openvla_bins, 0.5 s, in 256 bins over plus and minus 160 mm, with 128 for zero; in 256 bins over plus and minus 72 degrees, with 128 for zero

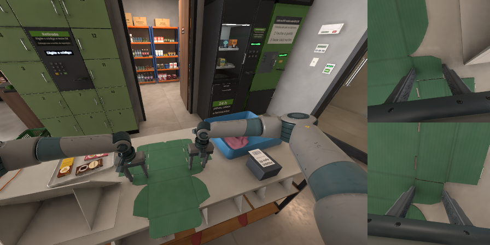R 75 254 709, -7 84 54, 98 -5 21, 71. L -238 291 653, 7 81 58, -97 18 -13, 70. Base. Camera 622, 0 -83 -56

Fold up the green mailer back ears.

123 109 114 128 128 128 139 134 108 116 128 128 128 139 128 128 128
